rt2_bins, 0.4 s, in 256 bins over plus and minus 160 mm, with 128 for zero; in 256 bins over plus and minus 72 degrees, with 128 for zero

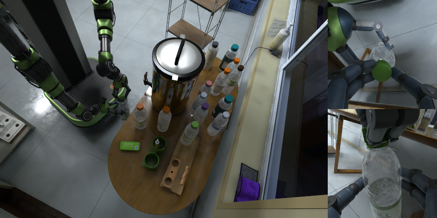R 371 24 352, 68 71 -16, 71 -60 37, 50, tips 0 -33 145, 12 34 146, -12 34 146. L 354 49 423, 28 -26 -93, 23 95 -20, 21, tips 0 20 144, 12 -18 145, -12 -17 145. Base. Camera 867 -315 1435, -24 41 -88, 77 63 9

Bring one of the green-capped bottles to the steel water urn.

0 128 128 128 128 128 128 183 128 128 128 128 128 128 128 128 128 126 127 128 112 153 199 242 128 134 132 128 123 131 128 122 131 128 128 128
